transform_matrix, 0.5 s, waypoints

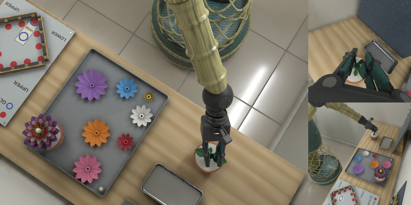R 834 198 144, 65 24 -72, 35 -94 0, 24. Camera 985 50 1382, -20 -6 -98, -32 95 0
matrix: 0.676 0.349 0.648 0.834 0.249 -0.937 0.245 0.198 0.693 -0.004 -0.721 0.144; gripper: 0.024

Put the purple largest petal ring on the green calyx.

matrix: 0.683 0.338 0.648 0.788 0.242 -0.941 0.235 0.170 0.690 -0.004 -0.724 0.196
